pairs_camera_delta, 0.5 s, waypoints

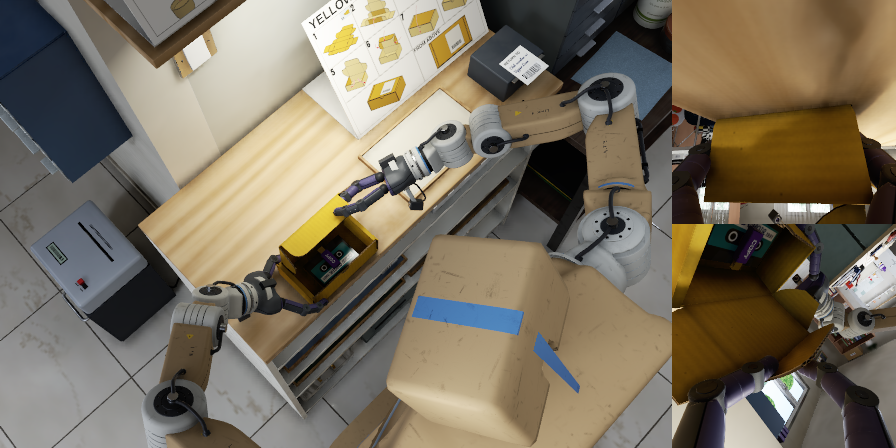R 9 -34 1316, -87 47 16, 6 43 -90, 15, tips 0 -13 145, 0 19 147. L -59 114 1408, 70 -15 70, -54 -76 37, 101, tips 0 62 146, 0 -56 147. Base. Camera 1347, -6 -41 -91

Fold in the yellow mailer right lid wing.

R: position x=+0 y=+7 z=+20 rotation rx=+27.3 ry=-13.1 rz=+6.2 grip=-15 thumb thumb_x=+0 thumb_y=+6 thumb_z=-2 index index_x=+0 index_y=-14 index_z=-5 | L: position x=+0 y=+0 z=+0 rotation rx=+0.0 ry=+0.1 rz=+0.2 grip=-15 thumb thumb_x=+0 thumb_y=-21 thumb_z=+1 index index_x=+0 index_y=+28 index_z=-1 | base forward=+0 left=+0 turn_left=+0.0
